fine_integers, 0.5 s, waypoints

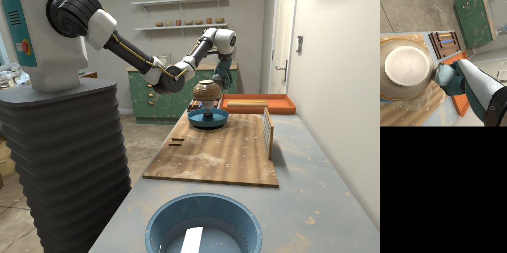R 567 -342 173, 6 -29 -96, 56 80 -21, 0, tips 17 46 122, 22 59 125, 4 55 125, -13 51 122, -28 54 109. Base. Camera -406 -890 412, 73 58 -36, 60 -80 -5
56715,-34194,17320,8675,28437,-3970,0,1687,4573,12151,2237,5864,12540,428,5550,12480,-1268,5145,12193,-2792,5368,10930,0,0,0

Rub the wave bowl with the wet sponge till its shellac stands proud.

56681,-33823,17519,8291,28447,-3888,0,1816,6670,11083,2023,4135,11839,444,4801,12122,-1270,5148,12196,-2791,5371,10932,0,0,0
